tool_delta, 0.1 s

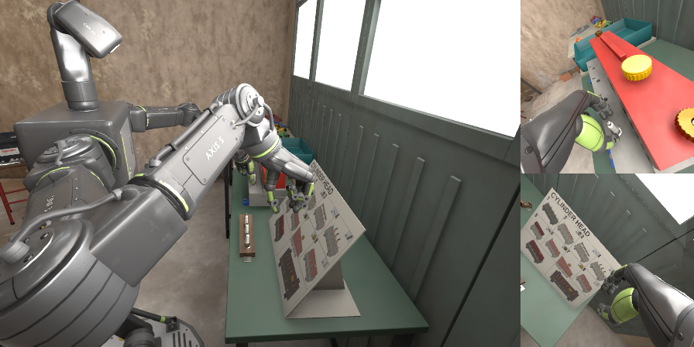R 61 268 451, -1 100 0, 94 1 34, 25, tips 15 27 124, 24 67 126, 6 67 125, -10 40 66, -21 39 60. L -18 481 1034, 27 96 1, 8 -1 -100, 35, tips 15 -20 125, 24 -70 125, 7 -69 126, -10 -40 66, -21 -39 60. Base. Camera 1403, 1 40 92, 100 -3 0

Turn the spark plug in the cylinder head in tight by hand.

R500499500500500500501t500500500i500500500m500501500r500500500l500500500 L498487500500500500487t500495499i500499500m500499500r500500499l501500500 B500500500
